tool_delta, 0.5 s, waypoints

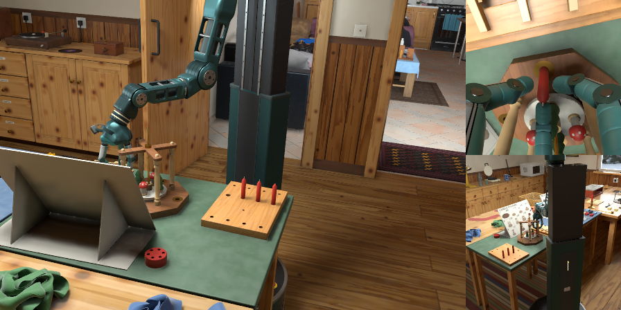R -331 629 1352, 5 100 -5, 85 -1 53, 25, tips 0 -21 152, 18 11 152, -18 10 152. Base. Camera 1502, 2 38 92, 100 -5 0

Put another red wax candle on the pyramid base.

R497538377500501507502t500500500i501501500m498501500 B500500500
